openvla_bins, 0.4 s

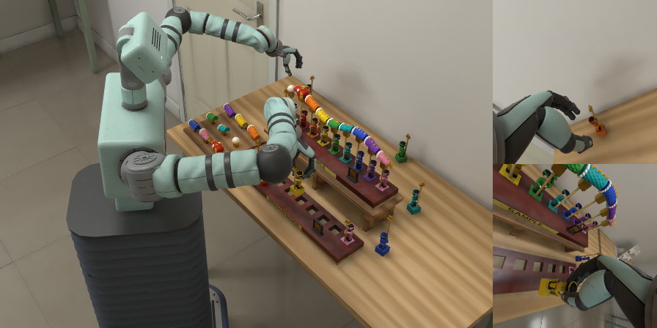R 152 27 1739, -20 89 41, 97 23 -1, 14, tips 14 27 104, 20 53 105, 6 54 105. L 172 -342 2168, 29 77 57, -62 60 -50, 40, tips 13 -13 105, 20 -66 105, 5 -65 105. Base. Camera 1381, -2 -74 -67

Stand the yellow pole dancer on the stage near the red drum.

122 122 203 127 126 127 1 128 128 128 128 128 128 128 128 128 160 130 174 127 126 125 126 128 128 128 128 128 128 128 128 128 128 128 128
